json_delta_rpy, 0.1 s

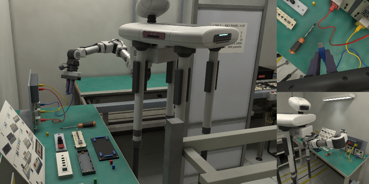R 533 314 191, -11 29 -95, 93 36 0, 14. Base. Camera -837 1259 677, 63 -72 -28, -75 -66 3

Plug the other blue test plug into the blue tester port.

{"arm": {"position": {"x": 0.0, "y": 13.7, "z": 3.0}, "rotation": {"roll": 0.0, "pitch": 0.2, "yaw": -7.6}, "grip": 0.00}}
